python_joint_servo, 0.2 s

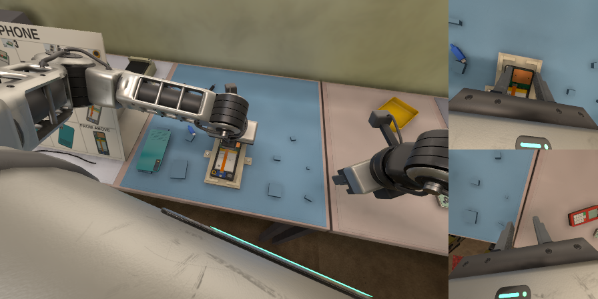R joints 63 55 -86 132 -130 80 39, 361 -167 93, 30 5 -95, 62 -77 15, 40. L joints 56 37 -89 116 -145 85 91, 398 115 32, 37 5 -93, 15 -99 0, 44. Torso joints 456. Base. Head 22 60. Camera 102 25 502, 46 19 -87, 38 -93 0
right.servo_j([1.094, 0.960, -1.495, 2.307, -2.274, 1.402, 0.674])
right.gripper.move(0.040)
left.servo_j([0.984, 0.640, -1.550, 2.031, -2.522, 1.486, 1.596])
left.gripper.move(0.044)
torso.move(0.456)
base.move(0.000, 0.000, 0.000)
head.move(0.384, 1.047)

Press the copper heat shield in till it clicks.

left.servo_j([0.986, 0.640, -1.549, 2.034, -2.520, 1.488, 1.596])
head.move(0.382, 1.046)
